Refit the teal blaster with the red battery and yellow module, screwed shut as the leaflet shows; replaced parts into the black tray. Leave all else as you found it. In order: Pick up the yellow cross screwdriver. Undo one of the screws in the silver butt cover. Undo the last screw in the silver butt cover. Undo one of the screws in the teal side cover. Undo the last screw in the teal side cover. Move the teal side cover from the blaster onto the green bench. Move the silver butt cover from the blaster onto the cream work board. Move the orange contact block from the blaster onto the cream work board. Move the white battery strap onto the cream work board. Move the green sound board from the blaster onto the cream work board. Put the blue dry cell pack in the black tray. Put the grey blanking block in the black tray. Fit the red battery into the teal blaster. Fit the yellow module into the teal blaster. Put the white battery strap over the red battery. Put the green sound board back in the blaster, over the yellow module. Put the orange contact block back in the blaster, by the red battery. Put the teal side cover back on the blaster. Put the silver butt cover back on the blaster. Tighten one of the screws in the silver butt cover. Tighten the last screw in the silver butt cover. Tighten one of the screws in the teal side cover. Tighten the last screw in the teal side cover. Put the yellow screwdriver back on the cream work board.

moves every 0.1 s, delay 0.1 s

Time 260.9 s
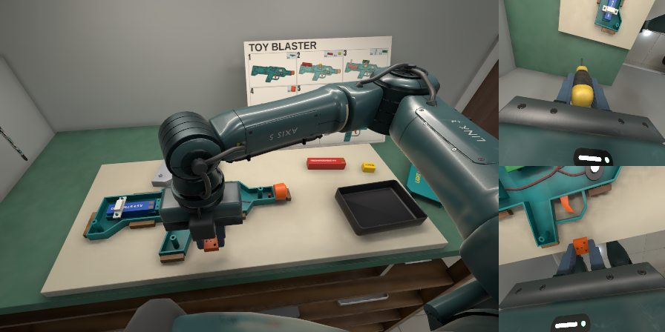C543 R481599304500600500599500511024e551544329 L388543338501600500511500401029e390516267 E481543

R500519500
R500516500 L500500500
R500512500
R500510500
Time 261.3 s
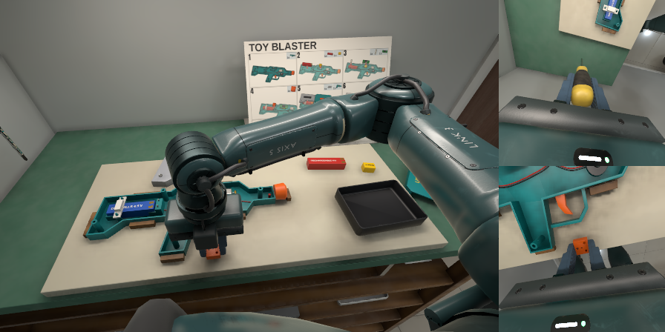C543 R482605304500600500599500511024e552547329 L388544338500600500511500401029e390516267 E481543

R500509500
R500507500
R500505500
R500503500
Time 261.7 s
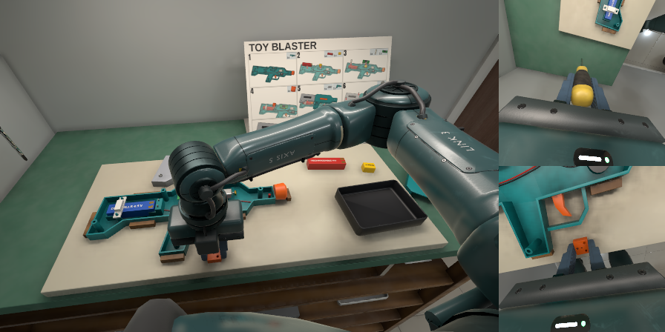C543 R482609304500600500599500511024e552549329 L388544338500600500511500401029e390516267 E481543

hold
hold
R500502500
R500501500500500500510
R500500500500500500509
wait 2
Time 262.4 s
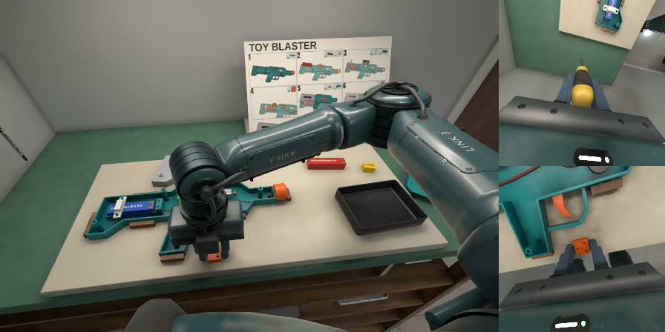C543 R482609304500600500599500511033e552549329 L388544338500600500511500401029e390516267 E481543

hold
R500497500
R500493500
R500487500
R500482500
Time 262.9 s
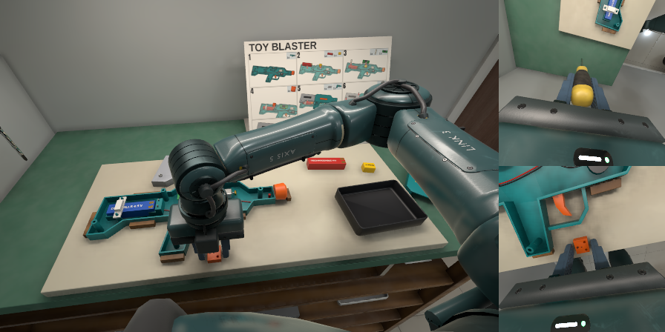C543 R482607304500600500599500511033e552548329 L388544338500600500511500401029e390516267 E481543

R500477500
R499475501500500499493
R492479503
R484485507500500500500
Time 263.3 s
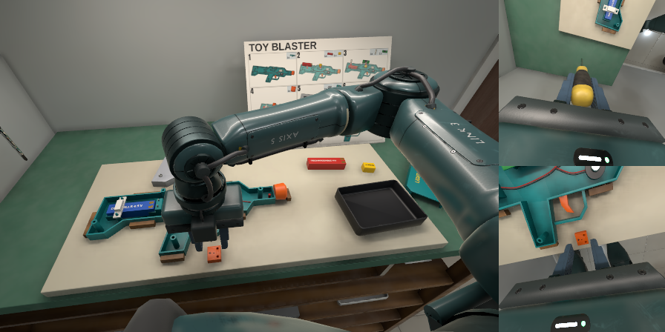C543 R481597304501600500599499511027e550543329 L388544338500600500511500401029e390516267 E481543

R470491514
R458495520
R449497523
R444498525
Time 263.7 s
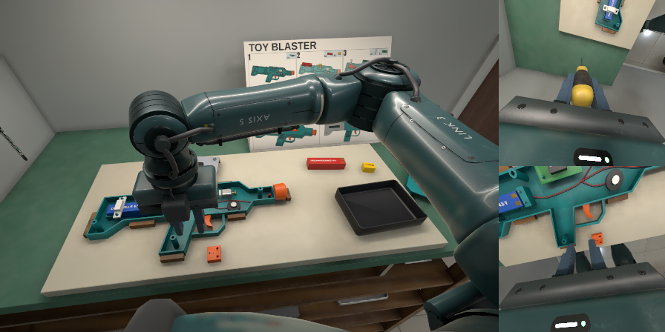C543 R467593311501600500599499511026e537541328 L388544338500600500511500401029e390516267 E481543

R442499527
R441499527
R445500525
R451502523
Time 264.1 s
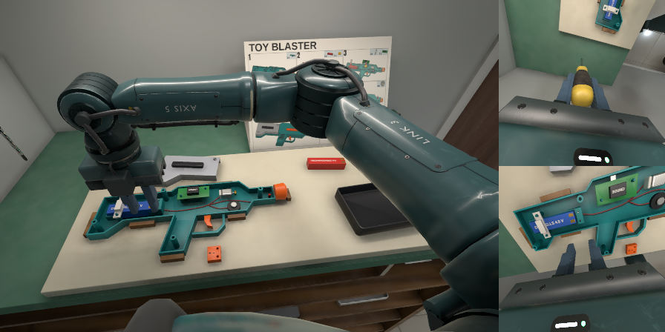C543 R446593320501600499599499511026e520541323 L388544338500600500511500401029e390516267 E481543

R464506517
R477508511
R489507506
hold
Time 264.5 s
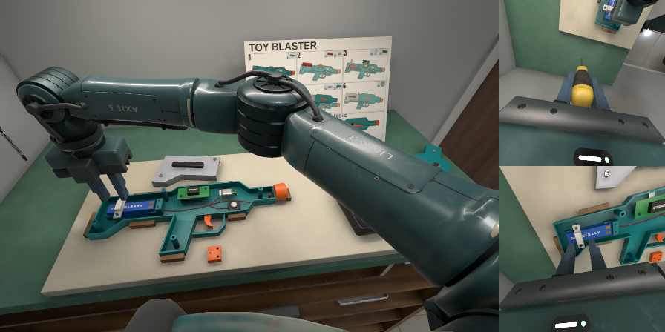C543 R431595327501600499599499511026e504541314 L388544338500600500511500401029e390516267 E481543

hold
R500500500501500500500
hold
hold
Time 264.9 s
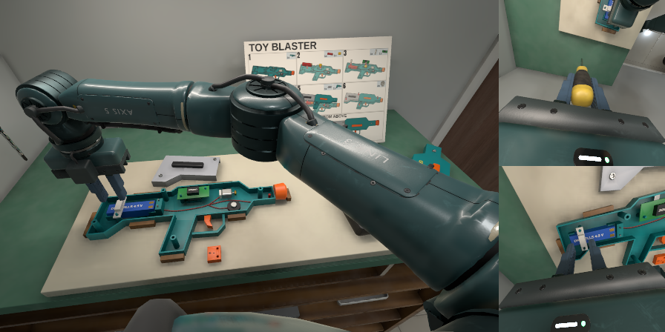C543 R430595328501600500599499511026e503541313 L388544338500600500511500401029e390516267 E481543

hold
R500503500
R500508500
R501513500500499501500
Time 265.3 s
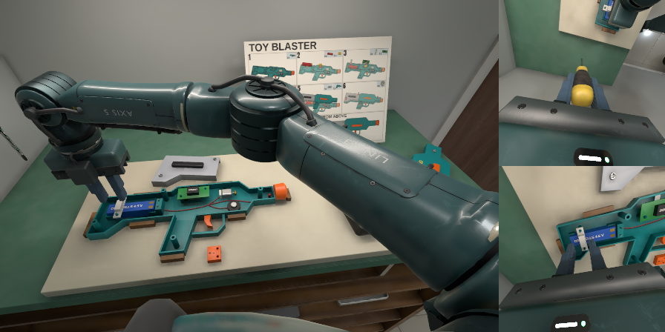C543 R430597328500600500599500511026e503542313 L388544338500600500511500401029e390516267 E481543

R501514500
R501512500
R500508499
hold
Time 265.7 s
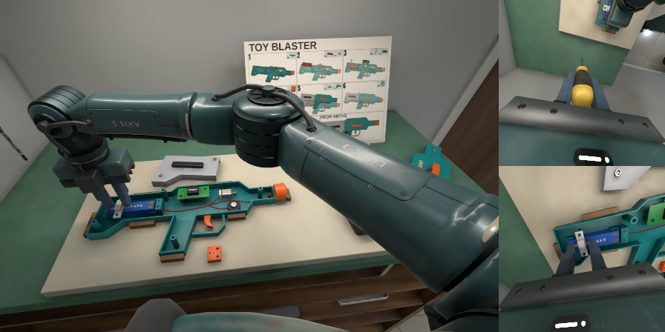C543 R430601328500600500599500512026e504544314 L388544338500600500511500401029e390516267 E481543

R500501500
R500500500500500500474
hold
hold
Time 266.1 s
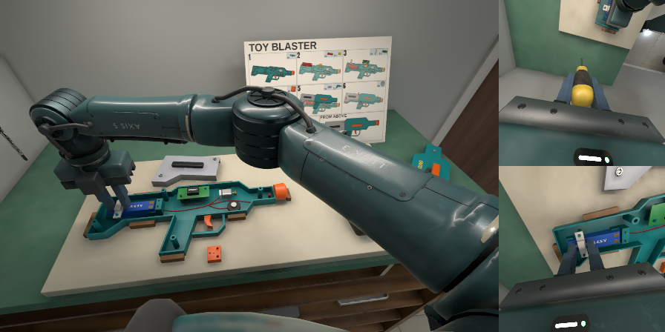C543 R430602328500600500599500512012e504545314 L388544338500600500511500401029e390516267 E481543

hold
hold
R500498500
R500496500
R500493500
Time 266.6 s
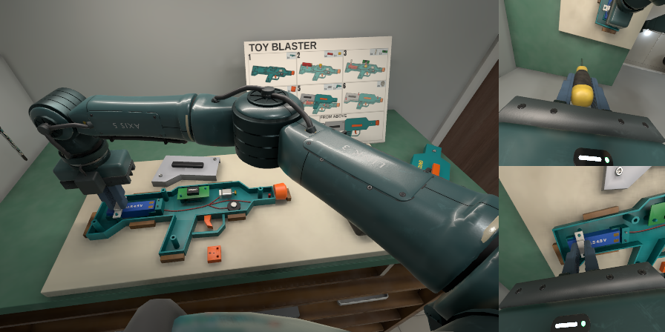C543 R430601328500600500599500512011e504545314 L388544338500600500511500401029e390516267 E481543

R500493500
R500495500
hold
hold
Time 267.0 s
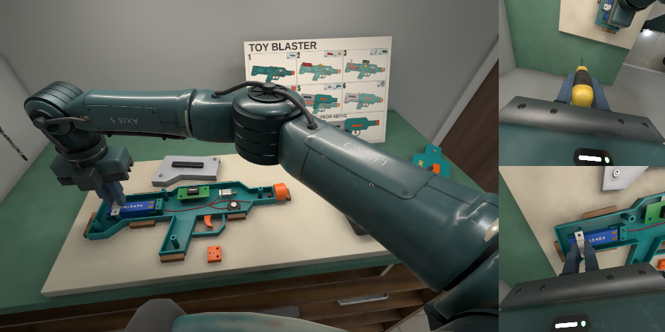C543 R430599328500600500599500512011e504544314 L388544338500600500511500401029e390516267 E481543

hold
R500494501
R500488500
R503485494499500500500
R506487487499500499500
